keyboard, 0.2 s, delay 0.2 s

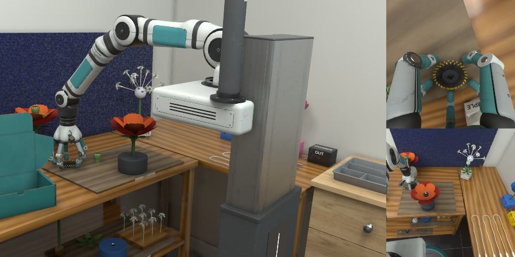R -452 610 1631, 0 100 0, -86 0 51, 86, tips 0 -51 147, 48 -16 147, 30 41 147, -30 41 147, -48 -16 146. Camera 641, 2 26 96, 100 -6 0

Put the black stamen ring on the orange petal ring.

> x2 thumb 0 2 0 index -2 1 0 middle -1 -1 0 ring 1 -1 0 little 1 0 0
